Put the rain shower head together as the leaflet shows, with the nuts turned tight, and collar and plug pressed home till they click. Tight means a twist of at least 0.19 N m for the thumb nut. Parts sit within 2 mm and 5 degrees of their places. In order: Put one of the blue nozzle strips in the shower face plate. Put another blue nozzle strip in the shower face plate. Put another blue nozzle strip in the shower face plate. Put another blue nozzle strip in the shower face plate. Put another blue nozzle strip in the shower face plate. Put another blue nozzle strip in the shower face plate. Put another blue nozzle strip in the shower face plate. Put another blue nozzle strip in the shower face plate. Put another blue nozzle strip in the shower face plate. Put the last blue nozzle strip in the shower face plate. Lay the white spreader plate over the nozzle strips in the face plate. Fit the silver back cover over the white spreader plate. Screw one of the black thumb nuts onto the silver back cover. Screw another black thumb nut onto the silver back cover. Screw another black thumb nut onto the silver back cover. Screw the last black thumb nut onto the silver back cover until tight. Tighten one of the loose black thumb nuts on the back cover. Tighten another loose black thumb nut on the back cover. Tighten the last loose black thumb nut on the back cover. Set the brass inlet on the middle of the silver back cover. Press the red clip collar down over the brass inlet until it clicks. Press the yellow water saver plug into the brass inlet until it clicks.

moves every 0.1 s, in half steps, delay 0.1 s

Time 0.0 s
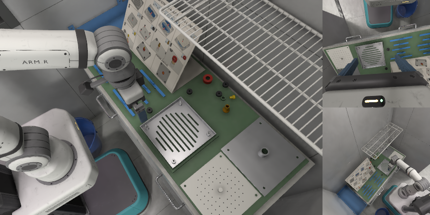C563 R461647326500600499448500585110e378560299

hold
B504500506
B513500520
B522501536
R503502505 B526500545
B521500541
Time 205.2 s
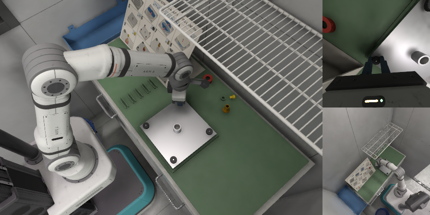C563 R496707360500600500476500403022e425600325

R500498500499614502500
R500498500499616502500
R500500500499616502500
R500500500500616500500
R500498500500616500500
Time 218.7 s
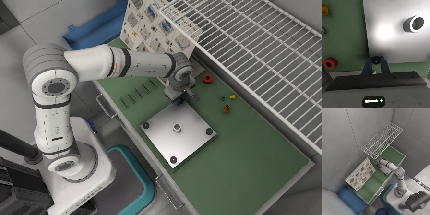C563 R496707360500600500421500439022e425601325

R500498500500574500500
R500498500500610500500
R500498500500622500500
R500498500500622500500
R500498500499622502500
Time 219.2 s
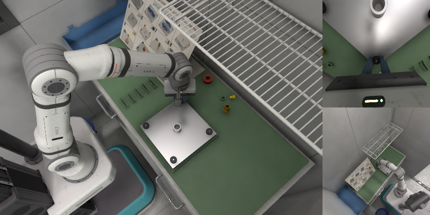C563 R496707360500600500406500534022e425601325

R500498500502622501500
R500498500502624501500
R500498500502624501500
R500498500499622502500
R500498500499622502500
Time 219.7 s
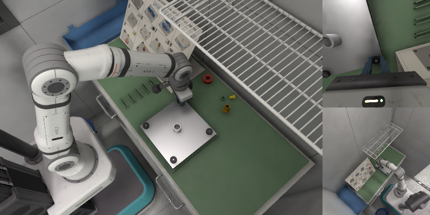C563 R496707360500600499489501599022e425601325

R500498500502624501500
R500498500502624501500
R500498500500622500500
R500498500500622500500
R500498500500624500500
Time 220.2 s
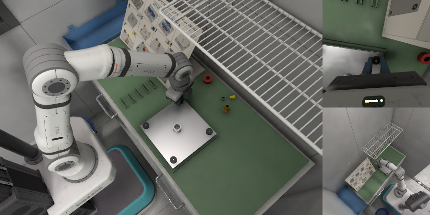C563 R496708360500600500584500554022e425601325

R500498500500598500500
R500498500500550500500
R500498500500516500500
hold
hold
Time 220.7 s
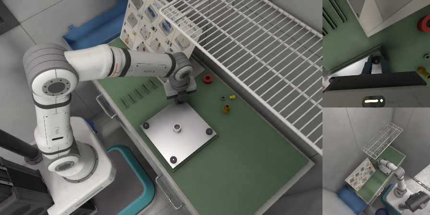C563 R496707360500600500597500523023e425601325

R500500500500502500510
R500500500500502500509
hold
hold
hold
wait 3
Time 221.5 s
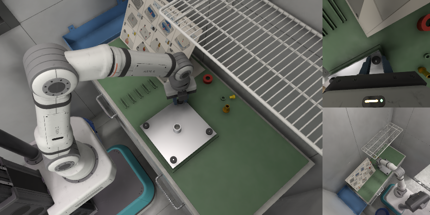C563 R496707360500600500597500523032e425601325

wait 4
R500488500500482500503
R501476498500460500500
R507468492503432499500
R512470481500406500500
R522480471500392500500
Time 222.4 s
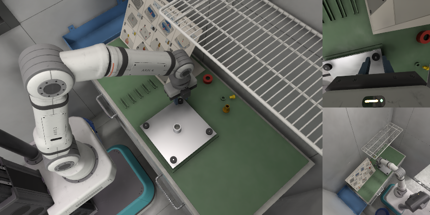C563 R497701357500600500570500571035e424600323

R528492465500386500500
R530500459500384500500
R530502459500384500500
R531500462501384498500
R532500460499384497500
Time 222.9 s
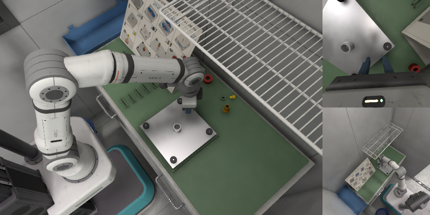C563 R505701348500600501483499599035e427601320

R530500459499384497500
R530500459498384499500
R530500459500384500500
R530500459500384500500
R532500460501384498500
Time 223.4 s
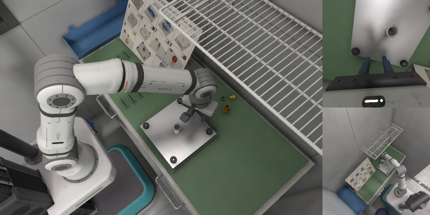C563 R513701337499600500406499534035e432602317

R531500462499384497500
R529498461499384497500
R527502462498384499500
R523512467500388500500
R518524476500396500500
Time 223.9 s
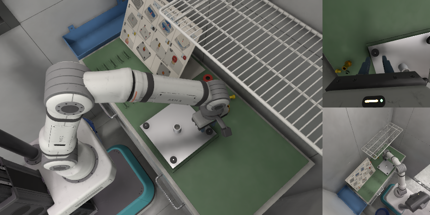C563 R520702327499600500424499436035e438605314

R511528487501418498500
R504526495501446498500
R500514500501472498500
hold
hold
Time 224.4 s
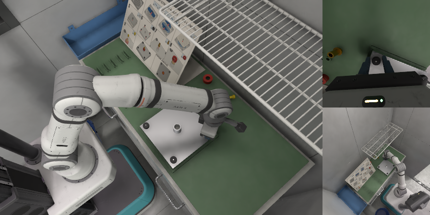C563 R521707326500600500459500409035e440606314

hold
R500500500500502500465
hold
hold
hold
hold
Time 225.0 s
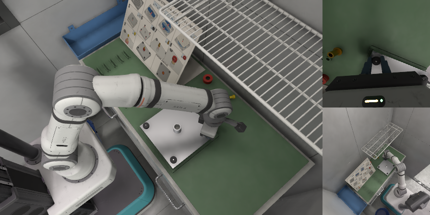C563 R521707326500600500458500409023e440606314

hold
R500500500500524500500
R500500500500570500500
R500500500499604502500
R499500502499614502500
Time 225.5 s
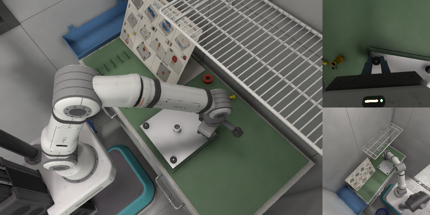C563 R521707326500600500417500444023e440606314

R499500502500616500500
R499500502500616500500
R501500503500616500500
R501500503502616501500
R501500503502616501500
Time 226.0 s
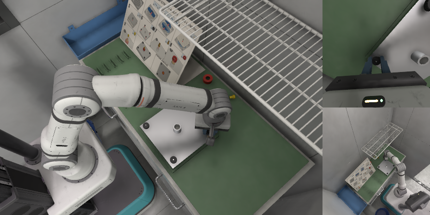C563 R521707326500600500406500534022e440606314

R502500501500616500500
R502500501500616500500
R502500501502616501500
R502500501502616501500
R502500501502616501500
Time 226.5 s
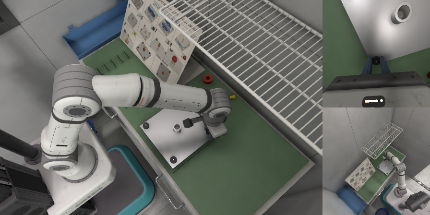C563 R521707326500600500484500599022e440606314

R503500499502616501500
R503500499502616501500
R503500499502616501500
R503500499500616500500
R503500499500616500500
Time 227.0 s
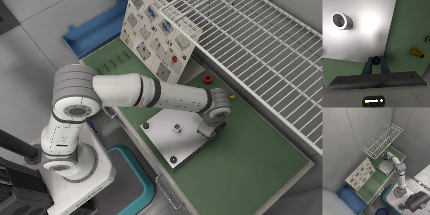C563 R521707326500600500578500563022e440606314

R503500499502616501500
R503500499500616500500
R503500499500616500500
R503500499500616500500
R503500499500618500500
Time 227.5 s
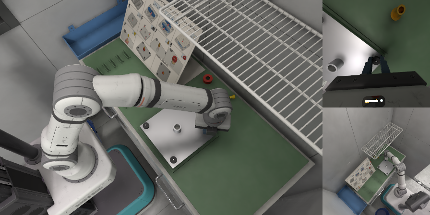C563 R521707326500600500593500463022e440606314

R501500498500618500500
R501500498500616500500
R501500498500590500500
R501500498500546500500
hold
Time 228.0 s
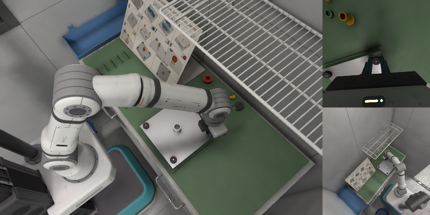C563 R521707326500600500535500406022e440606314

hold
R500500500500500500510
hold
hold
hold
R500498500500492500500
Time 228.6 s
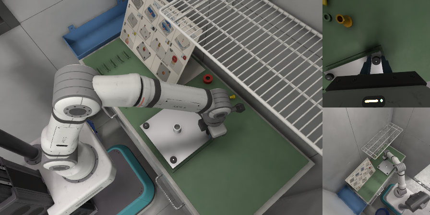C563 R521707326500600500534500406032e440606314

R500498500500452500500
R500500500500410500500
R500500500500388500500
R500500500500384500500
R500500500500384500500
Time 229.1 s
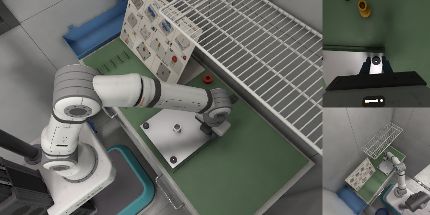C563 R521707326500600500589500455032e440606314

R500500500500384500500
R500500500500384500500
R500500500500384500500
R500500500500384500500
R500500500501384498500
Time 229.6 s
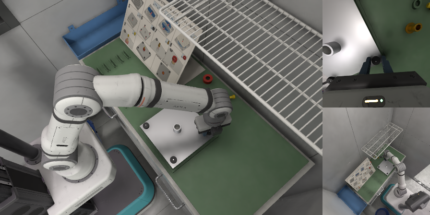C563 R521707326500600500589500546032e440607314

R498500499501384498500
R499498497500384500500
R501498498500384500500
R502500501500384500500
R500500500498384499500
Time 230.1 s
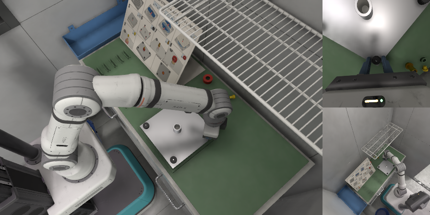C563 R521707326500600500503500600032e440606314

R500500500498384499500
R500500500500384500500
R500500500500384500500
R500500500501384498500
R498500499501384498500
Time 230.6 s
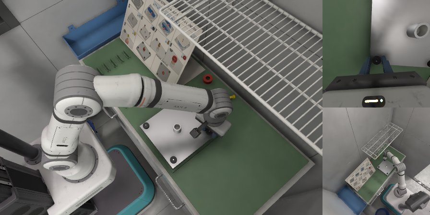C563 R521707326500600500414500552032e440606314

R498500499500384500500
R500500500500384500500
R502500501500384500500
R500500500501386498500
R500500500501384498500
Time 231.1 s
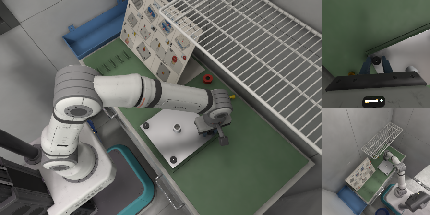C563 R521707326500600500418500442032e441607314

R498498499498392499468
R500498500498432499500
R500500500500474500500
R500500500
hold
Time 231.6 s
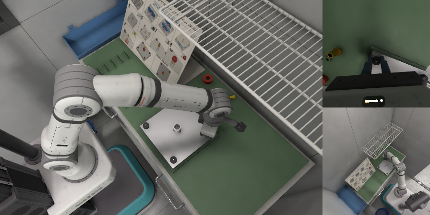C563 R521707326500600500458500409022e440607314

hold
R500500500500508500500
R500500500500546500500
R500500500500590500500
R500500500500612500500
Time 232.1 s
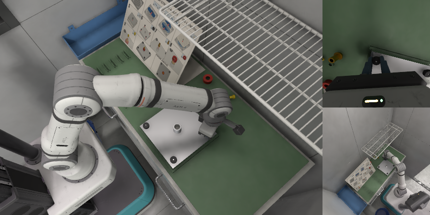C563 R521707326500600500431500428022e440606314

R500500500500616500500
R500500500500616500500
R500500500500616500500
R502500501502616501500
R502500501502616501500
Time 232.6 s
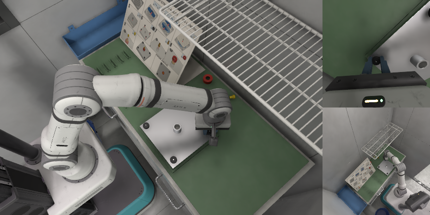C563 R521707326500600500406500534022e440606314

R502500501500616500500
R502500501500616500500
R502500501500616500500
R502500501500616500500
R503500499500616500500
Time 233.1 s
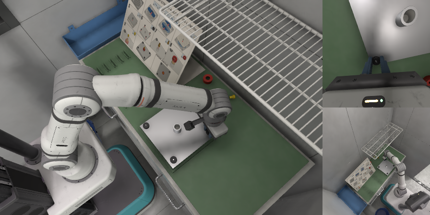C563 R521707326500600500473500596022e440606314

R503500499500616500500
R503500499502616501500
R503500499502616501500
R503500499500616500500
R503500499500616500500
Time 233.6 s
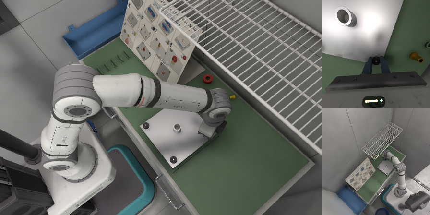C563 R521707326500600500571500571022e440606314

R503500499500616500500
R503500499500616500500
R503500499500616500500
R501500498500616500500
R501500498500616500500
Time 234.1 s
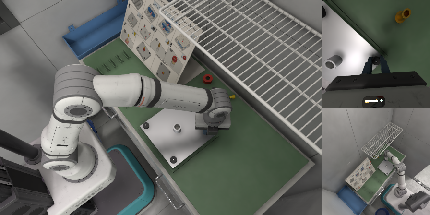C563 R521707326500600500593500463022e440606314

R501500498500616500500
R501500498500616500500
R501500498500610500500
R501500498500570500500
R501500498500526500500
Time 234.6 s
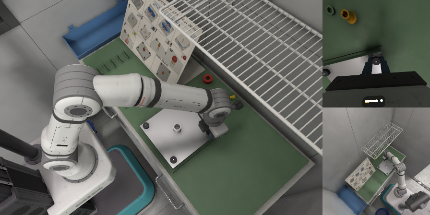C563 R521707326500600500536500407022e440606314

hold
hold
R501500498500500500510
hold
hold
hold
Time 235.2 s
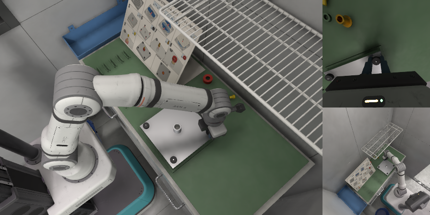C563 R521708326500600500534500406030e440607314

hold
hold
R499500502500474500500
R499500502500430500500
R500500500500396500500
R501498498500384500500
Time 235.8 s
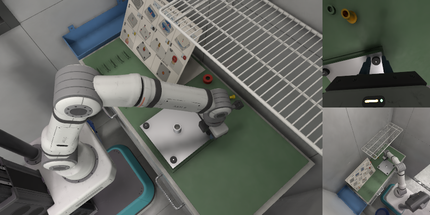C563 R521708326500600500571500429032e440607314

R500498500500384500500
R498500499500384500500
R498500499500384500500
R500500500500384500500
R500500500500384500500
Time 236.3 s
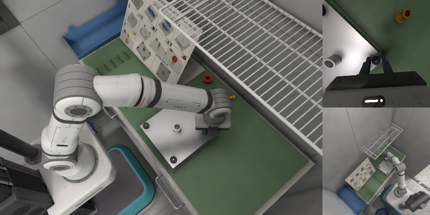C563 R521707326500600500596500527032e440607314

R500500500500384500500
R500500500500384500500
R500500500500384500500
R500500500500384500500
R500500500500384500500
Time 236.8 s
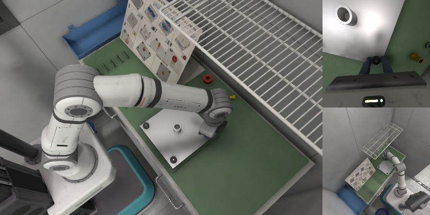C563 R521708326500600500524500597032e441607314

R500498500500384500500
R500500500500384500500
R500500500501384498500
R500500500501384498500
R498498499500384500500
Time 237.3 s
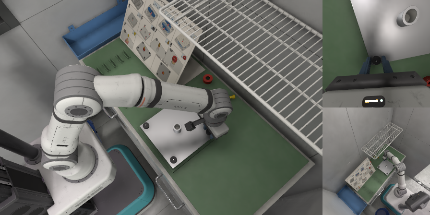C563 R521708326500600500427500568032e440606314

R500498500500384500500
R500500500500384500500
R500500500499386497500
R500500500499384497500
R500500500500384500500
